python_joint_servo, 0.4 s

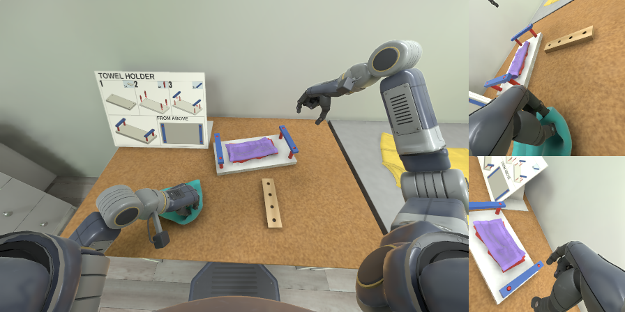R joints 49 77 -50 82 77 -90 -13, 558 -259 1033, 0 0 -100, 80 60 0, 42, tips 15 7 124, 15 86 125, 7 43 74, -9 40 66, -21 39 59. L joints 101 45 -112 139 50 -74 -9, 292 143 848, 0 1 -100, -66 75 0, 0, tips 17 -36 125, 19 -53 126, 7 -45 63, -10 -43 56, -22 -42 51. Torso joints 519. Base. Head 0 52. Camera 108 0 1374, 62 0 -79, 0 -100 0
right.servo_j([0.854, 1.337, -0.866, 1.430, 1.336, -1.578, -0.233])
right.gripper.move(0.042)
right.move_thumb(0.015, 0.007, 0.124)
right.move_index(0.015, 0.086, 0.125)
right.move_middle(0.007, 0.043, 0.074)
right.move_ring(-0.009, 0.040, 0.066)
right.move_little(-0.021, 0.039, 0.059)
left.servo_j([1.755, 0.793, -1.958, 2.434, 0.877, -1.299, -0.158])
left.gripper.move(0.000)
left.move_thumb(0.017, -0.036, 0.125)
left.move_index(0.019, -0.053, 0.126)
left.move_middle(0.007, -0.045, 0.063)
left.move_ring(-0.010, -0.043, 0.056)
left.move_little(-0.022, -0.042, 0.051)
torso.move(0.519)
base.move(0.000, 0.000, 0.000)
head.move(0.001, 0.901)

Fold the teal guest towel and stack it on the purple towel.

right.servo_j([0.854, 1.338, -0.865, 1.430, 1.336, -1.579, -0.233])
right.move_middle(0.007, 0.044, 0.074)
right.move_ring(-0.010, 0.040, 0.066)
left.servo_j([1.715, 0.873, -2.116, 2.443, 0.771, -1.163, -0.056])
left.move_thumb(0.016, -0.050, 0.120)
left.move_index(0.019, -0.037, 0.119)
